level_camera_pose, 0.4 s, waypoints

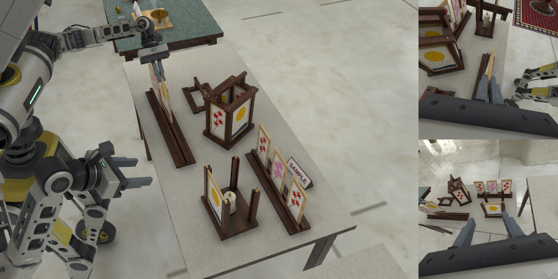R -164 689 526, 66 57 49, 60 0 -80, 59. L -182 872 1114, 29 69 -67, -93 3 -38, 5. Base. Camera 1860, 0 74 67, 100 0 0
R459672382566557549560500420059 L455718528529569433407503462005 B500500500

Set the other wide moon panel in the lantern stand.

L471688509549568446425501434000
